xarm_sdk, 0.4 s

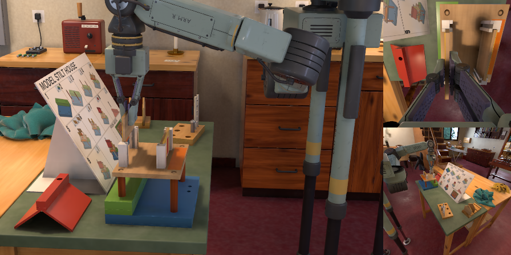R 612 260 205, 1 -1 -100, -100 9 -1, 5. Base. Camera 485 1316 510, -1 -95 -30, -100 1 1
arm.set_servo_cartesian([611.9, 259.5, 204.6, -179.2, -0.6, -95.4])
arm.set_gripper_position(34)
base.move(0.0, 0.0, 0.0)

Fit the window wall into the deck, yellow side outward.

arm.set_servo_cartesian([611.7, 259.5, 197.9, -179.2, -0.7, -95.4])
arm.set_gripper_position(0)
base.move(-0.1, 0.1, 0.0)
